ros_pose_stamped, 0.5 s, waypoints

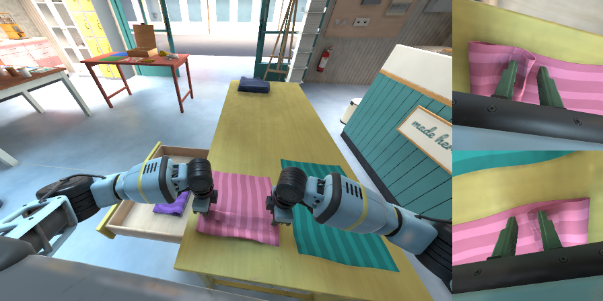R 429 -125 820, 0 1 -100, -100 -2 0, 31. L 423 124 820, 0 -1 -100, 100 3 0, 30. Base. Head 9 43. Camera 171 12 1368, 72 11 -68, 15 -99 0
right_pose: {position: {x: 0.4286, y: -0.1248, z: 0.8201}, orientation: {x: -0.714, y: 0.700, z: 0.001, w: 0.002}}
right_gripper: {position: 0.0305}
left_pose: {position: {x: 0.4229, y: 0.1240, z: 0.8205}, orientation: {x: 0.698, y: 0.716, z: -0.004, w: 0.001}}
left_gripper: {position: 0.0300}
base: {forward: 0.0000, left: 0.0000, turn_left: 0.000}
head: {pan: 0.149, tilt: 0.749}

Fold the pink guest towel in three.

right_pose: {position: {x: 0.4576, y: -0.1240, z: 0.8199}, orientation: {x: -0.714, y: 0.700, z: 0.001, w: 0.002}}
left_pose: {position: {x: 0.4519, y: 0.1240, z: 0.8193}, orientation: {x: 0.698, y: 0.716, z: -0.001, w: 0.004}}
base: {forward: 0.0002, left: 0.0000, turn_left: 0.000}
